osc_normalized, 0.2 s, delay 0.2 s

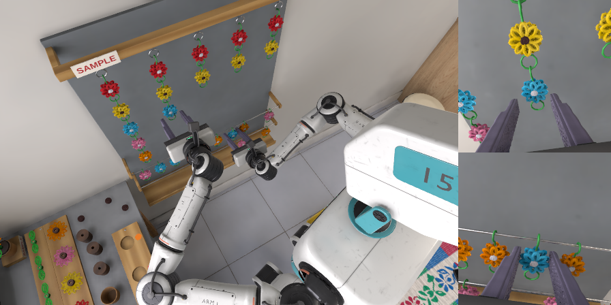R 608 -102 145, 90 -23 -38, -25 -97 0, 45. L 642 116 430, 90 -23 -37, -24 -97 0, 52. Base. Camera 144 354 1190, 34 -33 -88, -69 -73 0

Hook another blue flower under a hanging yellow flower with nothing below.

[-0.105, -0.018, 0.200, 0.000, 0.000, 0.000, 0.33, -0.016, 0.073, -0.223, 0.000, 0.000, 0.000, 0.19, 0.000, 0.000, 0.000]
